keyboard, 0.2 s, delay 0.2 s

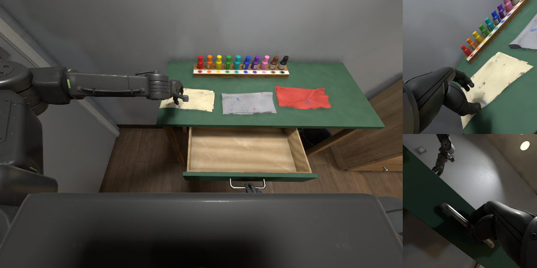R 191 635 92, 0 47 88, 0 -88 47, 0, tips 13 36 103, 20 42 105, 5 38 103, -9 36 47, -18 35 42. L -96 476 424, 1 100 9, -16 9 -98, 34, tips 13 -16 104, 20 -63 105, 5 -63 105, -8 -34 55, -18 -33 50. Base. Head 0 62. Camera 1352, 0 88 47, 100 0 0

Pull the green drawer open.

R> s7 thumb -2 -1 0 index 0 1 0 middle 0 -1 -2 L> x1
